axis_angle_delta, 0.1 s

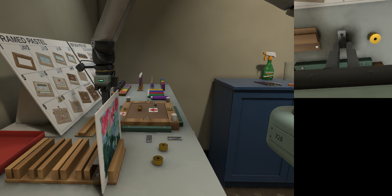R 553 -332 24, -1 0 -100, 0 -100 0, 13. Base. Camera 392 326 219, 2 -97 -23, -100 -2 0

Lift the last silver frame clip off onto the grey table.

position: 0.0 0.0 -1.1; rotation: -0.31 -0.63 -0.71 0.7; gripper: 2.6
